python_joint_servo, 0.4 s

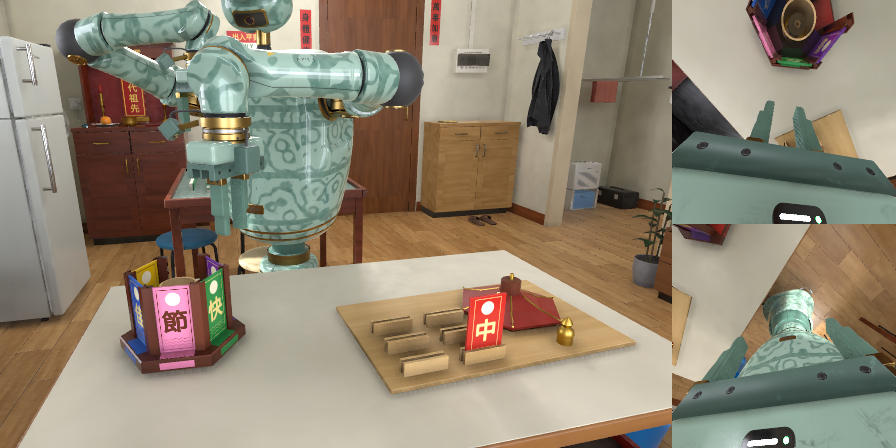R joints 119 15 -79 123 -101 113 -107, 285 -18 336, 0 0 -100, 0 -100 0, 110. L joints 104 43 -93 81 130 -110 -16, 567 274 223, 1 -1 -100, -100 -1 -1, 28. Torso joints 304. Base. Camera 1059 694 403, -86 -43 -28, -45 89 0
right.servo_j([2.080, 0.267, -1.371, 2.146, -1.767, 1.976, -1.865])
right.gripper.move(0.110)
left.servo_j([1.814, 0.745, -1.629, 1.414, 2.262, -1.918, -0.273])
left.gripper.move(0.028)
torso.move(0.304)
base.move(0.000, 0.000, 0.000)

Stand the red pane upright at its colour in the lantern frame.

right.servo_j([2.082, 0.265, -1.371, 2.145, -1.767, 1.977, -1.865])
left.servo_j([1.811, 1.028, -1.640, 1.557, 2.241, -1.912, -0.207])
